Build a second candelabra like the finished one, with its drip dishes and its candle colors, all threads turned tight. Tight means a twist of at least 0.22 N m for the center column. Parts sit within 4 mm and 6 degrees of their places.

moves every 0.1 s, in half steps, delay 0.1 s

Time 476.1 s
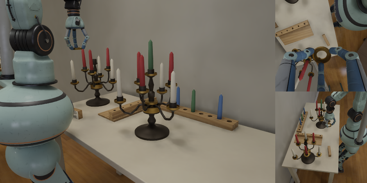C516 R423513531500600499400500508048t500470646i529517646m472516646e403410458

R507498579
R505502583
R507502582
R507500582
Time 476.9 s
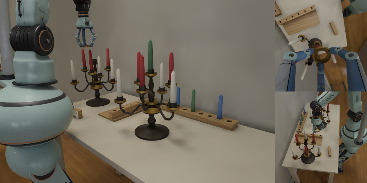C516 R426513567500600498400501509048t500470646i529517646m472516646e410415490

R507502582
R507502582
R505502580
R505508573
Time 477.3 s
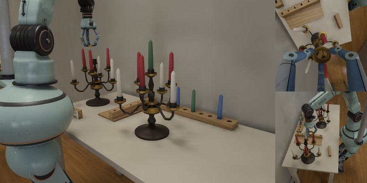C516 R427513584500600498400501509048t500470646i529517646m472516646e412422505

R504520563
R505534547
R502546532
R501556514
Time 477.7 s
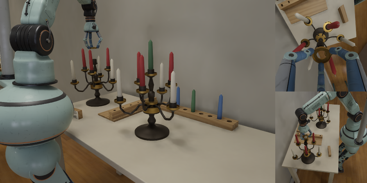C516 R428520595500600498400500509048t500470646i529517646m472516646e414429516

R501558504
R500548500500502500500
R499538498
R499524498
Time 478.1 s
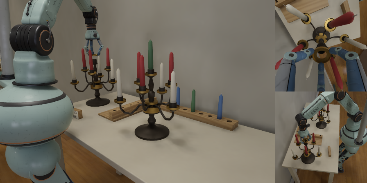C516 R428531596500600498401500510048t500470646i529517646m472516646e415432519

R500514500
hold
hold
hold
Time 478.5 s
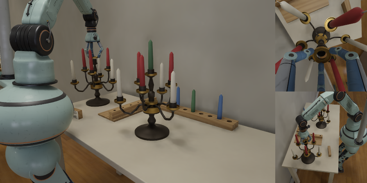C516 R428533596500600498401501510048t500470646i529517646m472516646e415433520

R500502500
R503506500
R503510500
R503510500
R500508500
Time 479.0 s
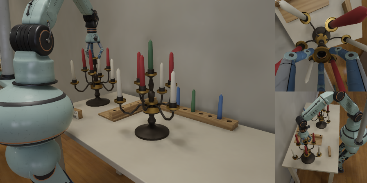C516 R429535596500600498401501510048t500470646i529517646m472516646e415434521

R500506500
R500506500
R500510500
R500512500
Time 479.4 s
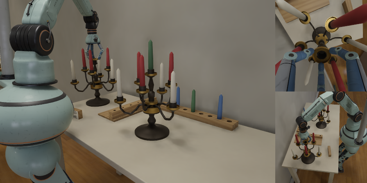C516 R429536596500600498401501510048t500470646i529517646m472516646e415434521

R500510500
R500510500
R500512500
R500512500
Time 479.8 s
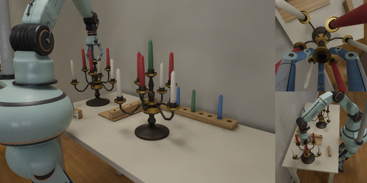C516 R429539596500600498401501510048t500470646i529517646m472516646e415435522

R500512500
R500512500
R500510500
R500508500
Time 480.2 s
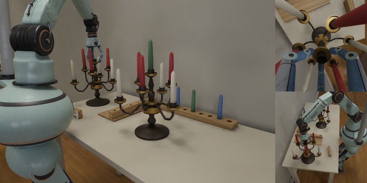C516 R429541596500600498401501510048t500470646i529517646m472516646e415436523

R500500500
Rt500507498i492495498m507496499
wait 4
Rt500504499i495497499m505497499
Rt500501500i499499500m501499500
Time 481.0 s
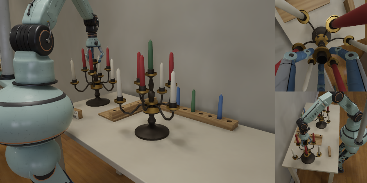C516 R429541596500600498401501510050t500469647i530517647m471517646e415436523

Rt500498500i501501500m499501500
Rt500496500i503502500m497502500
Rt500492500i506503500m494503500
Rt500492500i506504500m493504500
Ri503502500m496502500
hold
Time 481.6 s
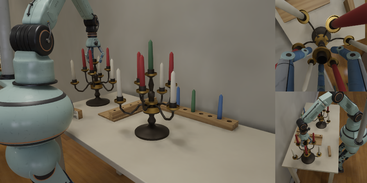C516 R429541596500600498401501510064t500461647i535520647m466520646e415436523

R500496500
R500490500
R500478500
R504462499
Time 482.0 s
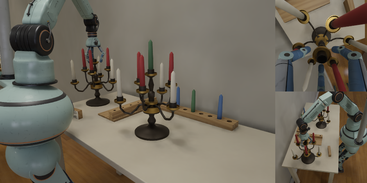C516 R429539596500600498401501510065t500460646i535521647m465520646e415435522

R512448498500502500500
R529434495500506500500
R549430491500510500500
R574432487500514500500
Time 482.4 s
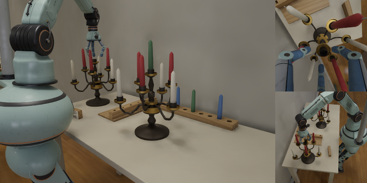C516 R433527595500600498401501513065t500460646i535521647m465520646e417431517

R594444484500518500500
R612458480502522499500
R618478478502522499500
R609502479500520500500
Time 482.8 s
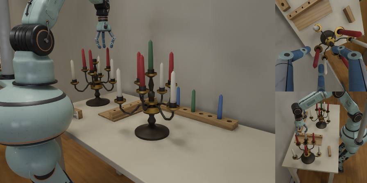C516 R454516591500600500404500527065t500460646i535521647m465520646e425431514

R597522481500518500500
R571536487502514499500
R548540493502510499500
R522536495
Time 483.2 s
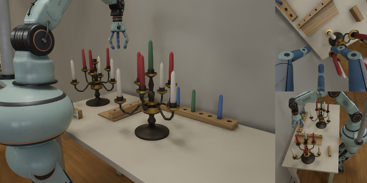C516 R473521587499600500408499538065t500460646i535521647m465520646e433435515

R507526499
R502514499
R500504500
hold
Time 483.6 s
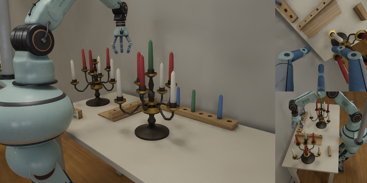C516 R475526587500600500408500539065t500460646i535521647m465520646e434436516

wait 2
B500497500
B500492500
B500487500
R502500496500500500500 B500483500
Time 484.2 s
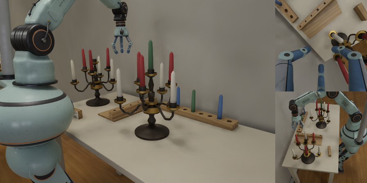C516 R476526586500600500408500539065t500460646i535521647m465520646e436436514

R502500499 B500479500
B499476499
B499472499
B500469499
